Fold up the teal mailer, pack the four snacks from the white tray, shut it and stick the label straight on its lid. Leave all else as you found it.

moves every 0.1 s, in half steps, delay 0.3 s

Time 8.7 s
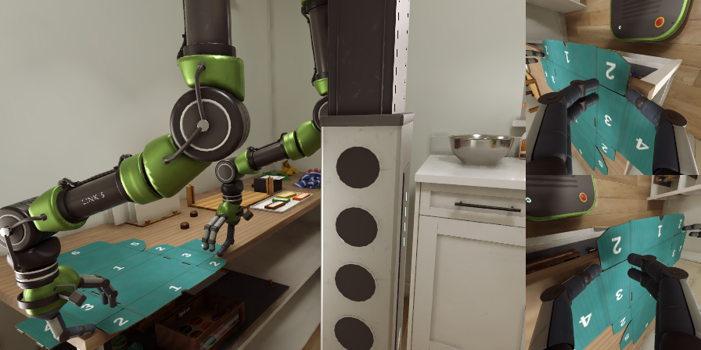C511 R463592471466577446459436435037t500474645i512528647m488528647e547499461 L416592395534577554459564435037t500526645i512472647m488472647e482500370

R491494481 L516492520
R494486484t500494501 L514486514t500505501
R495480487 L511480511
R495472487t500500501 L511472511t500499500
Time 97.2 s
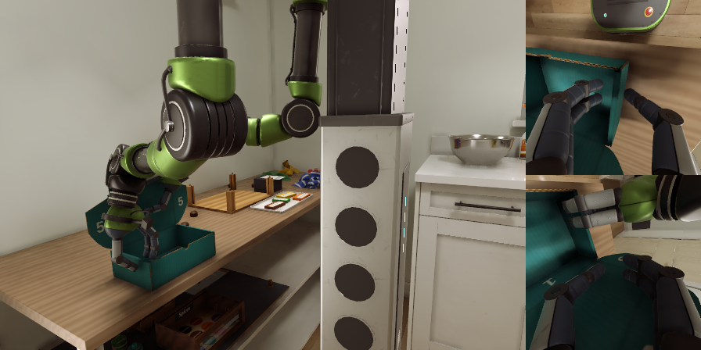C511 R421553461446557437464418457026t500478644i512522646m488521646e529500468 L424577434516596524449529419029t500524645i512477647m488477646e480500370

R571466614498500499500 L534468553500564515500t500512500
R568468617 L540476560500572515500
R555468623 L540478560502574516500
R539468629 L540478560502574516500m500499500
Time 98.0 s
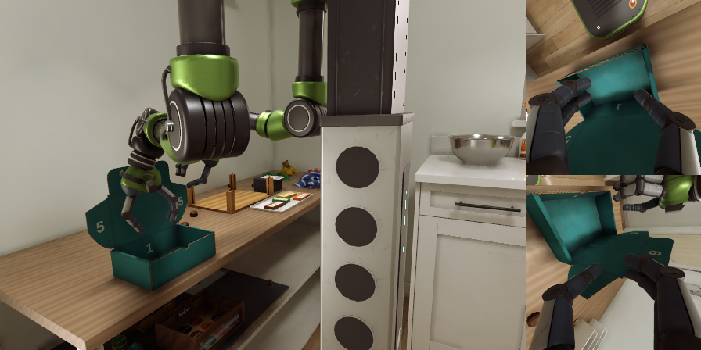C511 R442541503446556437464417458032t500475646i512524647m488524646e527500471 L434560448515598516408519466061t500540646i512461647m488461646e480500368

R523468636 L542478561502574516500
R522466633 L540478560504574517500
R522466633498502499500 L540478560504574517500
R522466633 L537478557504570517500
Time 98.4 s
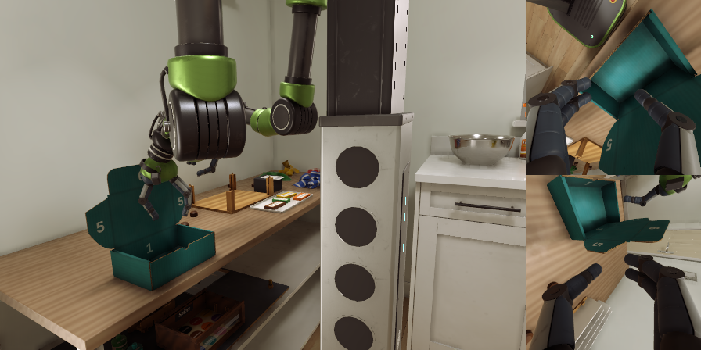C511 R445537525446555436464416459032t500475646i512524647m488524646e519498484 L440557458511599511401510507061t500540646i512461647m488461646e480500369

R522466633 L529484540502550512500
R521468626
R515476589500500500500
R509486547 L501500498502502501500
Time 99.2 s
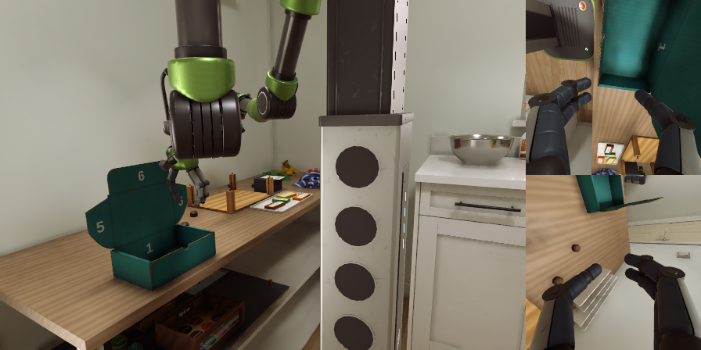C511 R451529560446554435463416461032t500475646i512524647m488524646e511488510 L447553469505599509413500548062t500540646i512461647m488461646e479500371

hold
hold
R500498496 L500498496
hold
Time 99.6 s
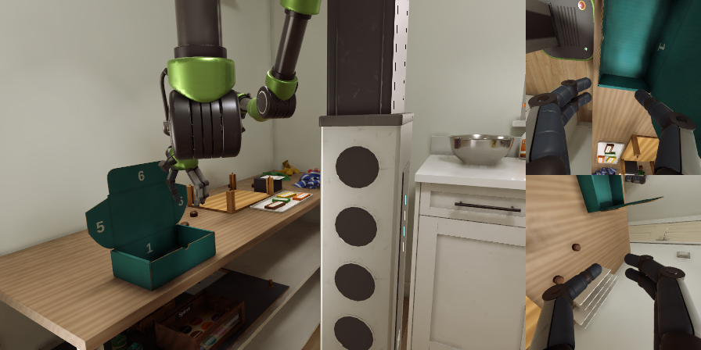C511 R451529559446554435463416460032t500475646i512524647m488524646e511488510 L447553469505599509412500548062t500540646i512461647m488461646e479500371

hold
hold
hold
hold
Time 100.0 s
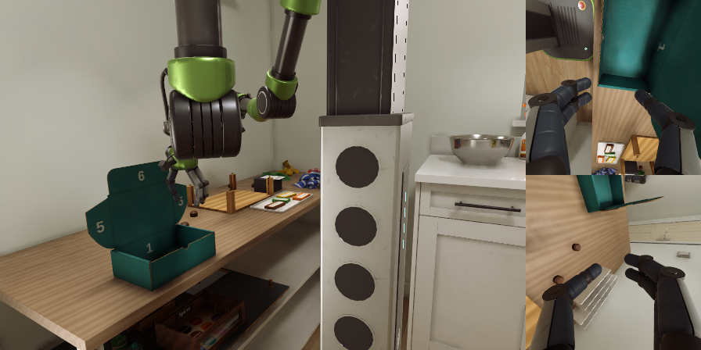C511 R451529559446554435463416460032t500475646i512524647m488524646e511488510 L447553469505599509412500548062t500540646i512461647m488461646e479500371

B500499500
B500494499
B500487498
B500480498
B499474497
B499468496
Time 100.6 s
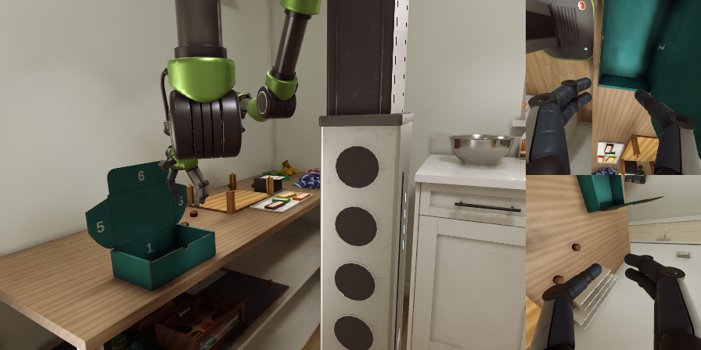C511 R452528560446554436463416460032t500475646i512524647m488524646e513488512 L447553469505599509413500548062t500540646i512461647m488461646e480500373

B499462495
B499456495
B499451494
B499447493
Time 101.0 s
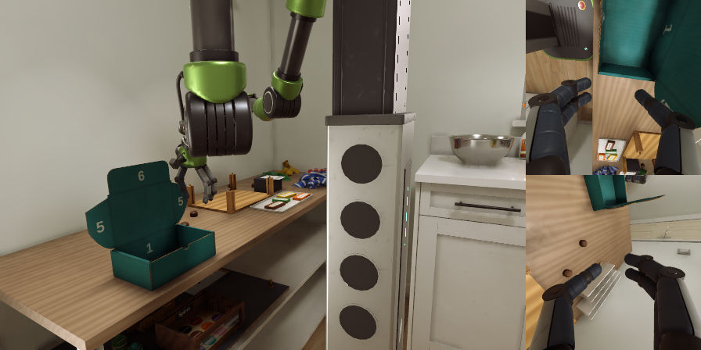C511 R459528571445554436463416461032t500475646i512524647m488524646e520488523 L453553481505599509413500549062t500540646i512461647m488461646e486500384

B499444493
B499440493
B499438492
B499436491
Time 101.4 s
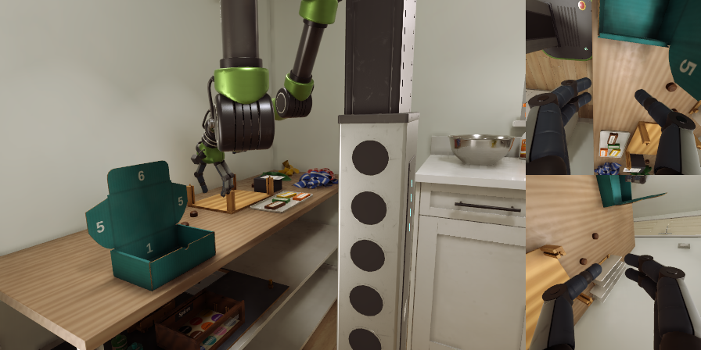C511 R474529593444554437462416462032t500475646i512524647m488524646e533488542 L467553503505599509414500551062t500540646i512461647m488461646e496500404

B498434492
B498433492
R501498498 B498434492
B499435491
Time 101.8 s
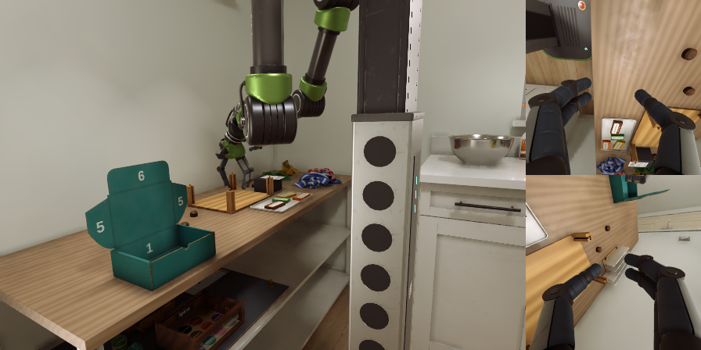C511 R489529615443554438461416462032t500475646i512524647m488524646e549488565 L480553525505599509415500553062t500540646i512461647m488461646e509500428

B499436492
B499439492
B498442493
B499445493
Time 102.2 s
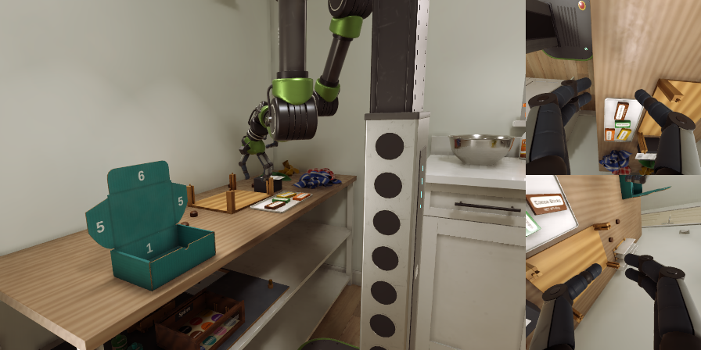C511 R508529640441554440460416463032t500475646i512524647m488524646e566488589 L496553550505599509416500555062t500540646i512461647m488461646e523500452

B499449494
B499454494
B499460495
B499465496
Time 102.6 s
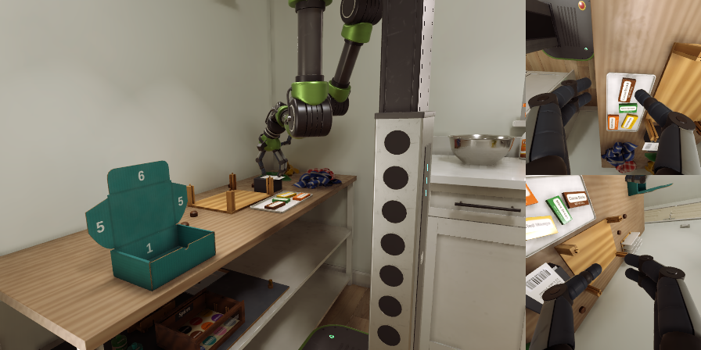C511 R526529663440554441460416464032t500475646i512524647m488524646e581488608 L513553573506599509418500557062t500540646i512461647m488461646e535500472

B500471497
B500477497
B500484498
B499491499
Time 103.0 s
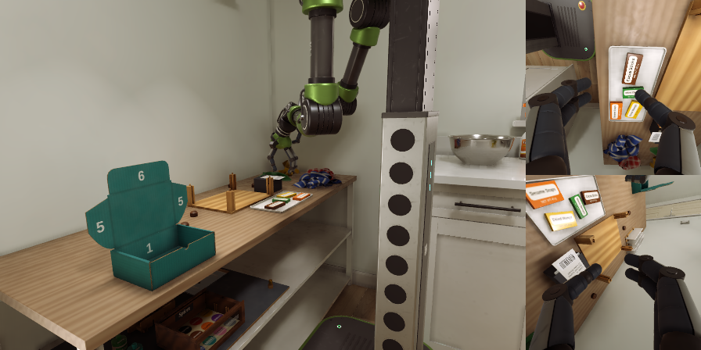C511 R537529677439554442459416465032t500475646i512524647m488524646e591488620 L522553587506599508418500558062t500540646i512461647m488461646e544500485

hold
hold
hold
hold
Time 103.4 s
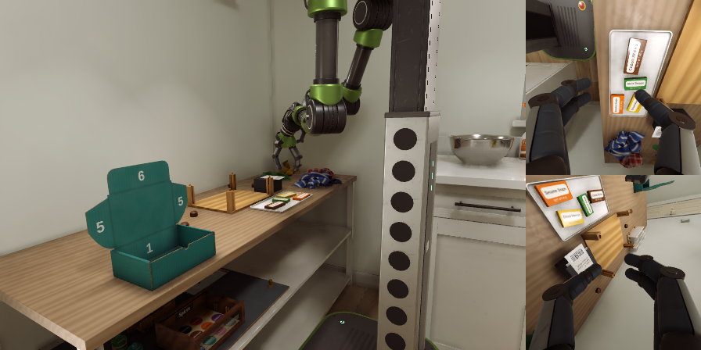C511 R540529681439554442459416465032t500475646i512524647m488524646e594488624 L525553591506599508419500558062t500540646i512461647m488461646e546500489

hold
hold
hold
hold
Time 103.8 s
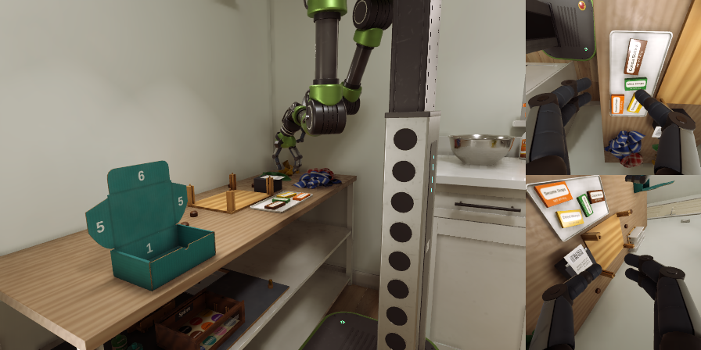C511 R540529680439554442459416465032t500475646i512524647m488524646e594488624 L525553590506599509419500558062t500540646i512461647m488461646e546500489

hold
hold
R501504498e499506502 L501506498e499506502
R501520498e499520502 L501520498e499520502
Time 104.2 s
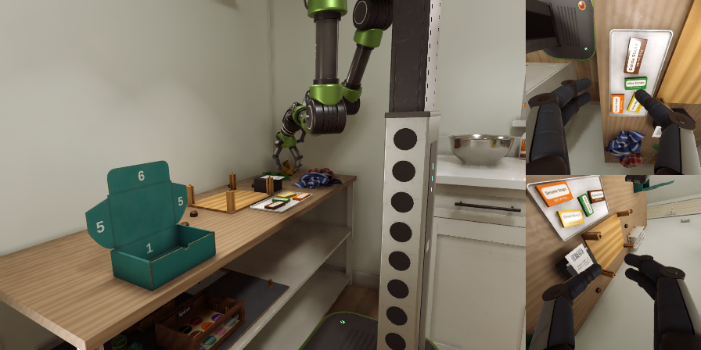C511 R540529680439554442459416465032t500475646i512524647m488524646e594488624 L525553591506599509419500558062t500540646i512461647m488461646e546500489

R501538498e499536502 L501538498e499538502
R501554498e499548502 L501554498e499550502
R502564496e500554500 L501564498e499554502
R502560496e499554502 L501562498e499554502
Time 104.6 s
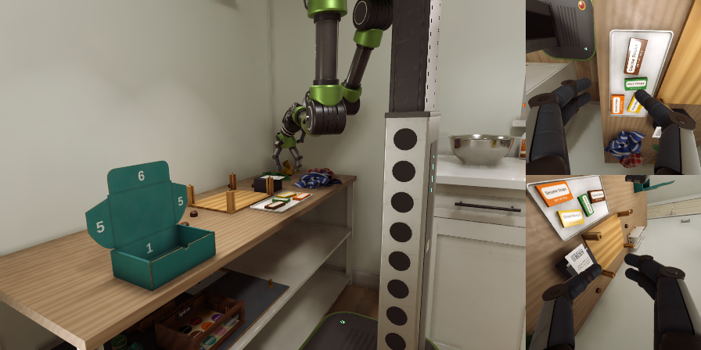C511 R540531680439554442459416465032t500475646i512524647m488524646e594491624 L525555591506599509419500558062t500540646i512461647m488461646e546503489

R502556496e499554502 L501556498e499554502
R501552498e499554502 L501554498e500554500
R501552498e499554502 L502552496e500556500
R501546498e499554502 L500548496e500556500
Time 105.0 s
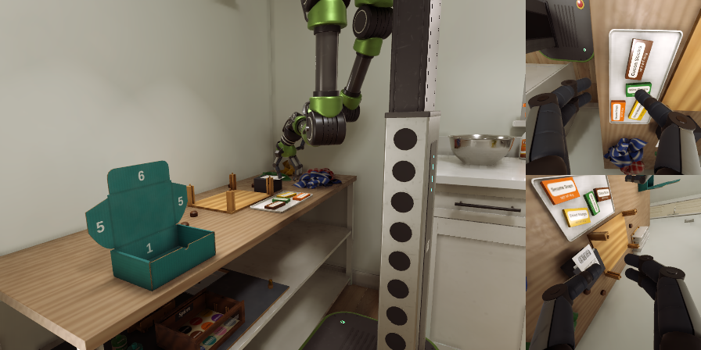C511 R540542680439554442459416465032t500475646i512524647m488524646e594500624 L525566591506599509419500558062t500540646i512461647m488461646e546512490

R499534497e499550502 L499534497e499550502
L499518497
hold
hold
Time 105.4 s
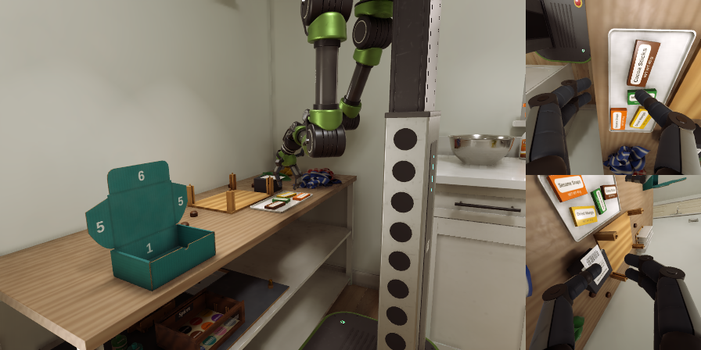C511 R540550680439554442459416465032t500475646i512524647m488524646e594509624 L525575590506599509419500558062t500540646i512461647m488461646e546521489

hold
L480524507t500498500i500502500m500502500
L456546518500502500500t500497500
L436564528t500498500
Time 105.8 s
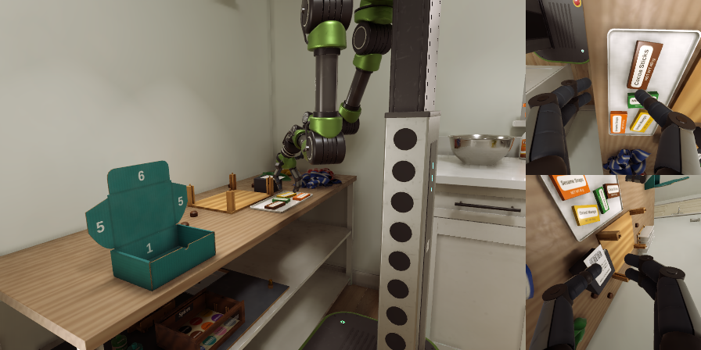C511 R540551680439554442459416465032t500475646i512524647m488524646e594510624 L525575591506599509419500558062t500540646i512461647m488461646e546523489

L432568528500504500500t500497500i500503500m500503500
L443564522t500500499i500501500m500501500
R502498496 L459556515t500501500
L478548506t500501500
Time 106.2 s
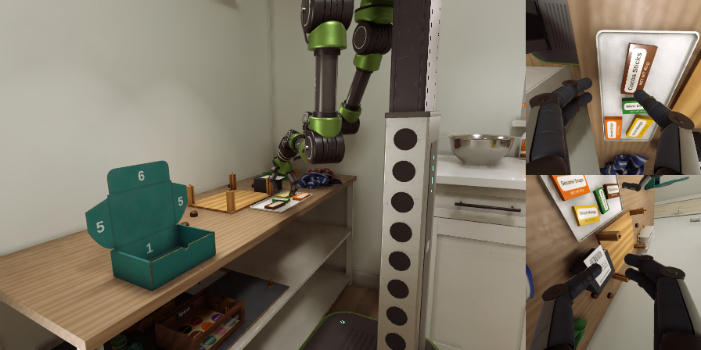C511 R540551680439554442459416465032t500475646i512524647m488524646e594510624 L518582594506599508419500559058t500538646i512463647m488463646e545523495

L490538502
L499526497
hold
hold
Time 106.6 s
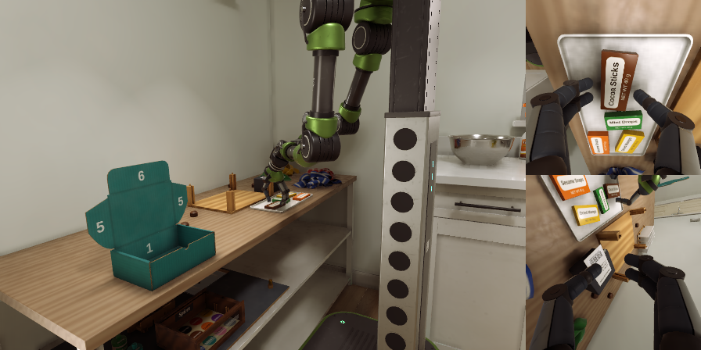C511 R540551680439554442459416465032t500475646i512524647m488524646e594510624 L511593597506599508420500560057t500538645i512464647m488464646e543522499

L501504498t500496500i500504500m500504500
Lt500490500i500505500m500505500
Lt500495500
Lt500495500m500505500
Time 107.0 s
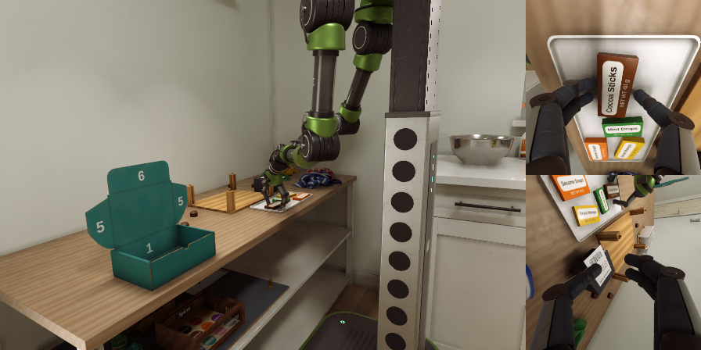C511 R540551680439554442459416465032t500475646i512524647m488524646e594510624 L511594597506599508420500560056t500537645i512464646m488464646e543522499

Lt500496500m500505500
Lm500505500
Lt500498500i500501501m500501500
Lt500496499i500504500m500504499
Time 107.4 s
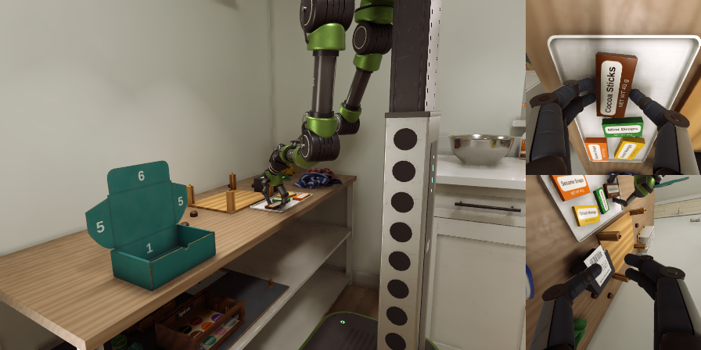C511 R540551680439554442459416465032t500475646i512524647m488524646e594510624 L511594597506600508420501560047t500531645i512464646m488469647e543522500

Lt500492498i500506500m500506499
Li500507500m500507499
L501502498t500492498i500508499m500508498
L499492497m500510498
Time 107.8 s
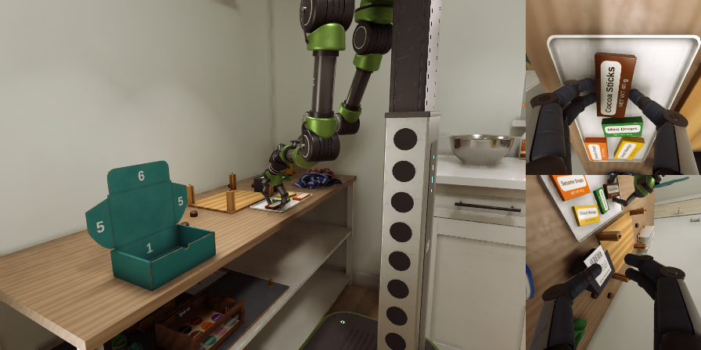C511 R540551680439554442459416465032t500475646i512524647m488524646e594510624 L511594597506599508420500560045t500529645i512465646m488470647e543522500

L499474497
L499434497t500492498i500504500
L501400498
L503412497
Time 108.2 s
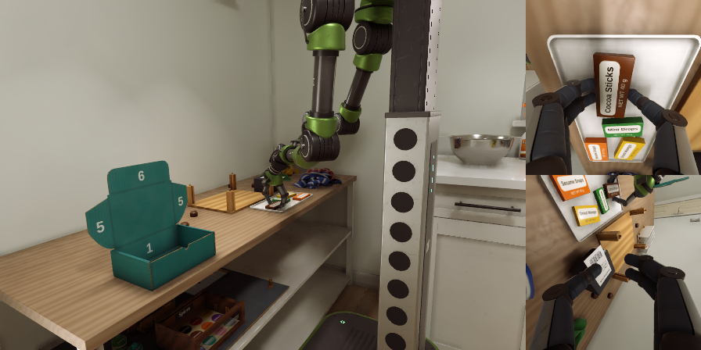C511 R540551680439554442459416465032t500475646i512524647m488524646e594510624 L511593597506599508420500560041t500528645i512469646m488470647e543522499

L503446497
L502480496
hold
hold
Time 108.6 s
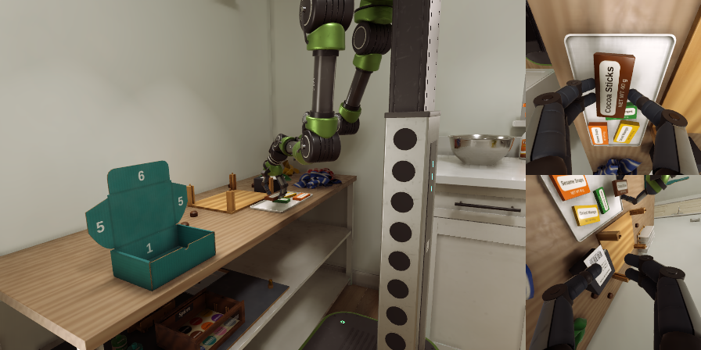C511 R540551680439554442459416465032t500475646i512524647m488524646e594510624 L511580597506599508420500560041t500527645i512468646m488470647e544522498

hold
L480496459500488500500
L457492421498476499500
L439490388498464499500
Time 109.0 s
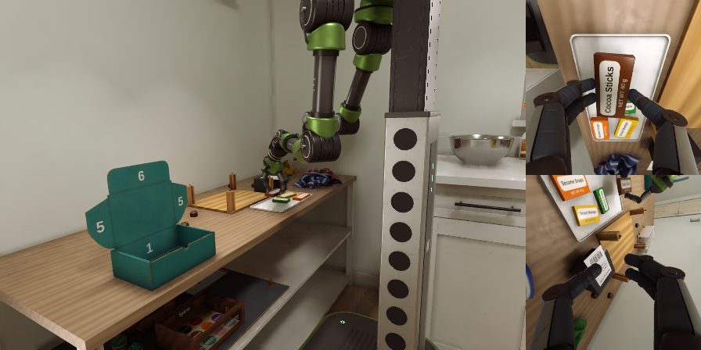C511 R540551680439554442459416465032t500475646i512524647m488524646e594510624 L511579597506599508420500560041t500527645i512468646m488470647e544522498

L432488378496460498500
L433488376496460500500
L433488376496460500500
L434488377495460502500
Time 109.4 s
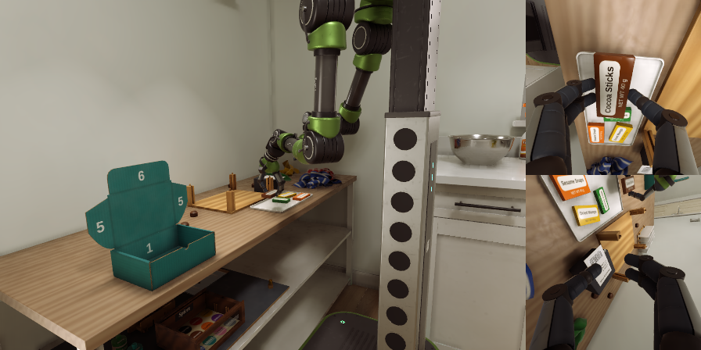C511 R540551680439554442459416465032t500475646i512524647m488524646e594510624 L504578585506599508413501549041t500527645i512468646m488470647e546523489

L433488376496460500500
L433488376496460500500
L433488376496460500500
L433488376495460502500
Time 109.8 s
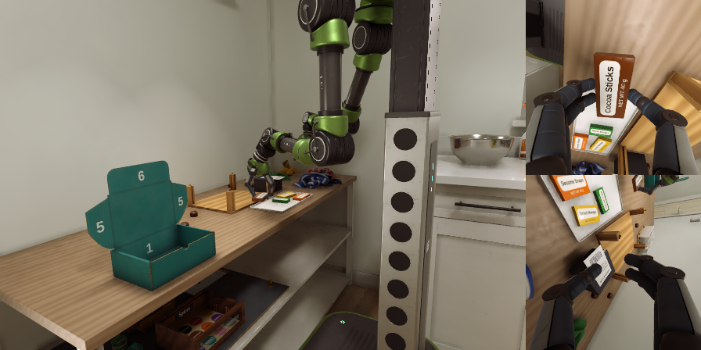C511 R540551680439554442459416465032t500475646i512524647m488524646e594510624 L493576565504600507404502527041t500527645i512468646m488470647e551522480

L432488378495460502500
L432488378495460502500
L432488378496460500500
L433488376496460500500
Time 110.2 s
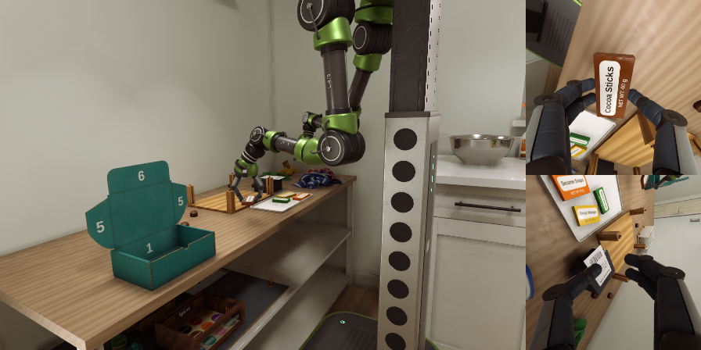C511 R540551680439554442459416465032t500475646i512524647m488524646e594510624 L482575545503600506400502505041t500527645i512468646m488470647e557521478

L433490376496460500500
L433488376496458500500
L430488377495460502500
L430488377495460502500
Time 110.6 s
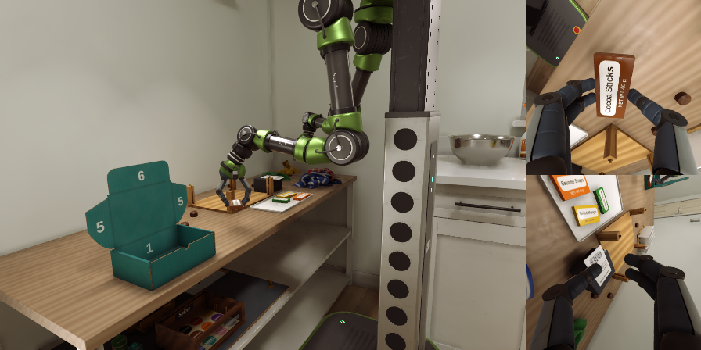C511 R540551680439554442459416465032t500475646i512524647m488524646e594510624 L469572523501600505402502479041t500527645i512468646m488470647e560521481

L430488377495460502500
L430488377496460500500
L430488377496458500500
L427496378498452504500
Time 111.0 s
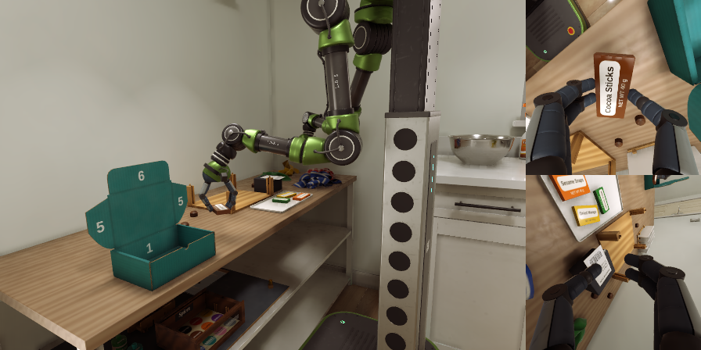C511 R540551680439554442459416465032t500475646i512524647m488524646e594510624 L459571506500600503408502460041t500527645i512468646m488470647e556522486

L425504380503444508500
L423514383508436512500
L428524392510436513500
L447550424507454509500
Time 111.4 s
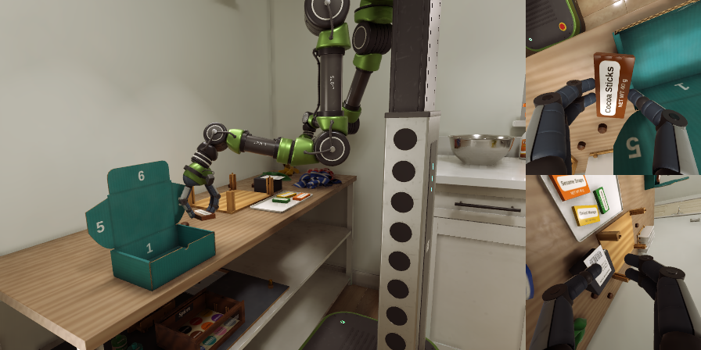C511 R540551680439554442459416465032t500475646i512524647m488524646e594510624 L447570486499600502421501438041t500527645i512468646m488470647e546523489

L470578457502474505500
L491602485
L500606496
L503588499t500493499m500510498
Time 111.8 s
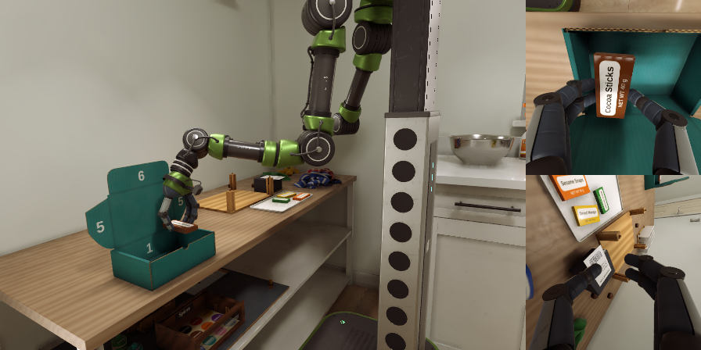C511 R540551680439554442459416465032t500475646i512524647m488524646e594510624 L436575471492600506444501417041t500527645i512468646m488470647e536522488

L500564500499500502500t500495499m500508498
L500536500t500498500i500501500m500503500
Lt500501500i500499500m500499500
L503504499t500502500i500497500m500497500
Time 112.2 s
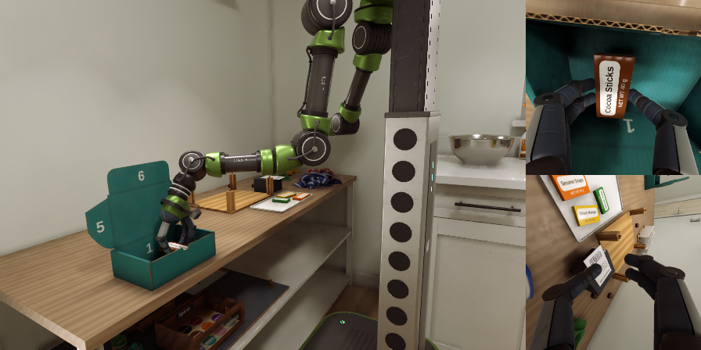C511 R540551680439554442459416465032t500475646i512524647m488524646e594510624 L435592470492600505446500416042t500528645i512469646m488470647e534522488

Lt500503500i500496501m500496500
Li500496501m500497500
Lm500499500
Li500496501
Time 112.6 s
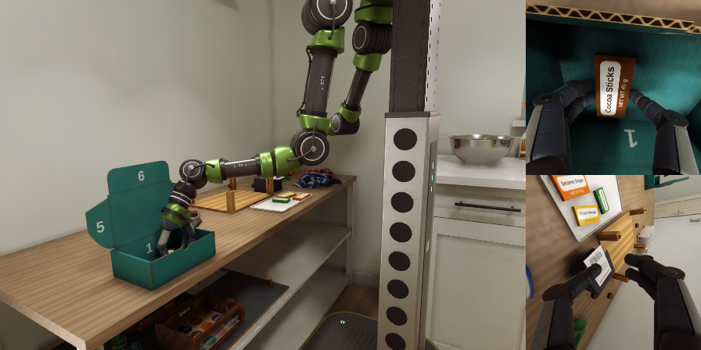C511 R540551680439554442459416465032t500475646i512524647m488524646e594510624 L435594470491599505447500415045t500530645i512468646m488468647e534522488

L503500499i500495501
L503492499
L503476499i500495501
L503448499
L501420498t500502500i500502500
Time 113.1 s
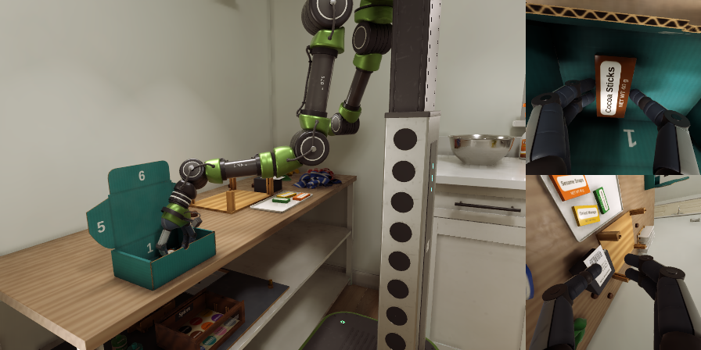C511 R540551680439554442459416465032t500475646i512524647m488524646e594510624 L435594470491599506447500415048t500532645i512466646m488466647e534522488

L501398498t500503500i500504500
L505392504500502500500t500506500i500501500m500496500
L523420538500512500500t500507500i500498500m500495500
L544456577500522500500t500505500
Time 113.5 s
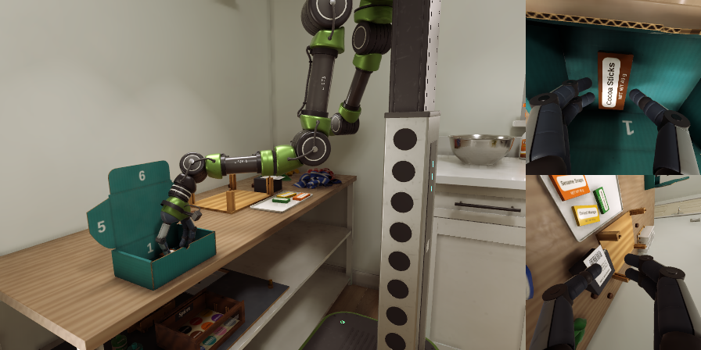C511 R540551680439554442459416465032t500475646i512524647m488524646e594510624 L435586470491599505447500416051t500532645i512463647m488466647e536522488

L561486608501532498500
L567496619500536500500m500499500
L568500622502536501500i500499500
L568502622502536501500
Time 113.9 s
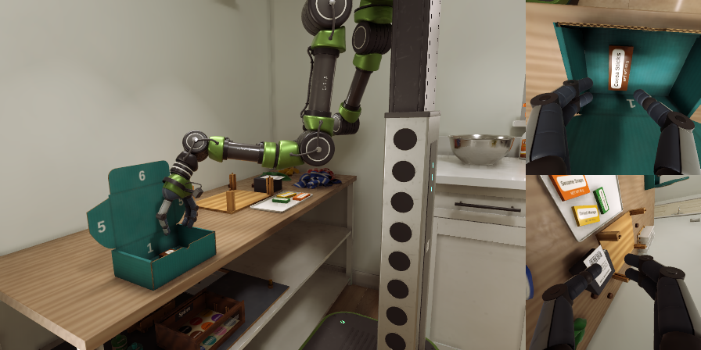C511 R540551680439554442459416465032t500475646i512524647m488524646e594510624 L440573479492599506439499421060t500539645i512463647m488462647e542523489

L566502621503536499500
L566502623503536499500
L566502623503536499500
L567502624503536499500
